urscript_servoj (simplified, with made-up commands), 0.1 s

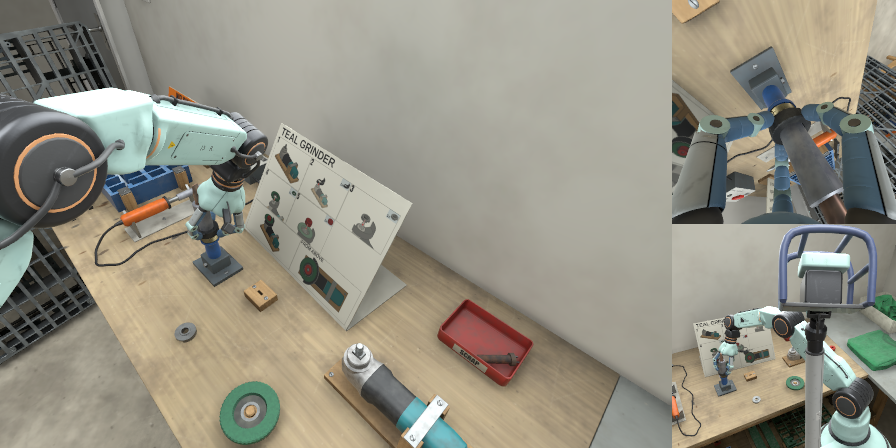R joints -24 47 65 23 67 -112, 503 342 128, -24 35 -91, -52 74 42, 41, tips 0 -21 142, 28 15 146, -29 13 145. Torso joints 249. Base. Camera 277 -270 664, 54 53 -66, 71 -70 1
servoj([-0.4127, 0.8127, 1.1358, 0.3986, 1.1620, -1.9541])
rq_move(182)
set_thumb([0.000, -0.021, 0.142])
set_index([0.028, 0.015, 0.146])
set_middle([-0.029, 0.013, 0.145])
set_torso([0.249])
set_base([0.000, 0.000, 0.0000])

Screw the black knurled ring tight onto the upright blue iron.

servoj([-0.4103, 0.6796, 1.4017, 0.4795, 0.8727, -1.6685])
rq_move(208)
set_thumb([0.000, -0.002, 0.132])
set_index([-0.009, -0.005, 0.121])
set_middle([0.009, -0.005, 0.122])
set_base([0.000, 0.000, 0.0003])
